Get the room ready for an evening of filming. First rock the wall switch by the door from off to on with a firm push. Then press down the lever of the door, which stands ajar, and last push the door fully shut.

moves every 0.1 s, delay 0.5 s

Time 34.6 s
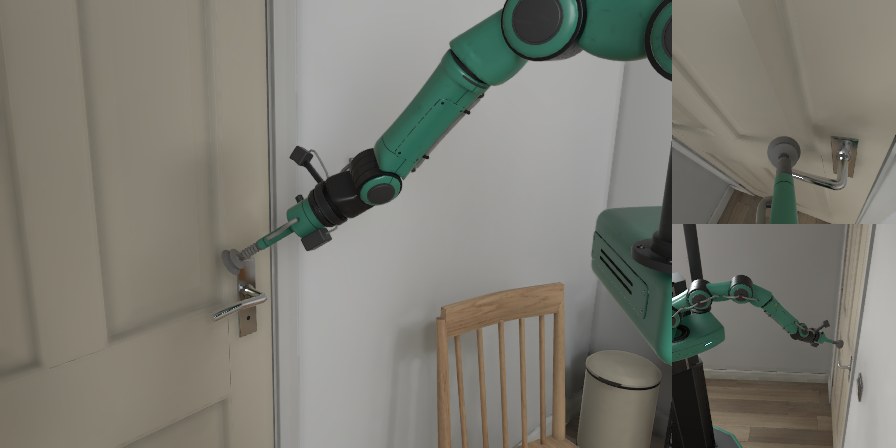C515 R463581494418555518534522591040e566485447

R501499499
hold
hold
hold
hold
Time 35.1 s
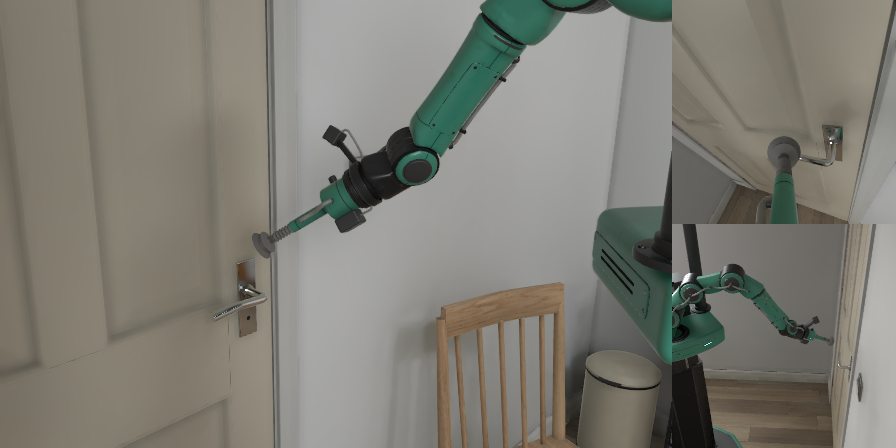C515 R472576491418555517534522591040e570478446

hold
hold
hold
hold
hold
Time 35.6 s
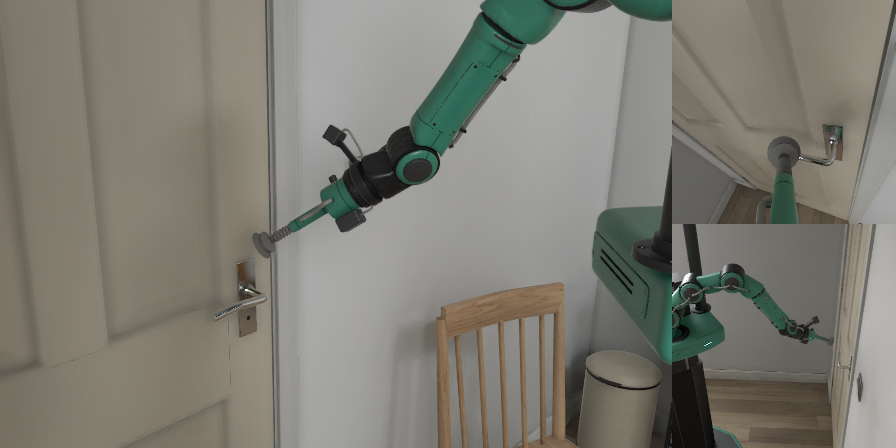C515 R472576491418555517534522592040e570478446

hold
hold
hold
hold
hold
